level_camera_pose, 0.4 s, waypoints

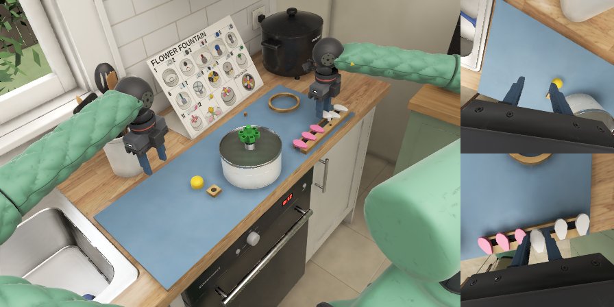R 236 724 981, 0 100 0, 69 0 72, 29. L -262 639 697, 0 100 -1, 51 1 86, 50. Camera 799, -6 67 74, 100 10 0
R559681495500600500569500572029 L435660424500600499551501586050

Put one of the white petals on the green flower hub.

R530660481500600500584500555000 L434660424
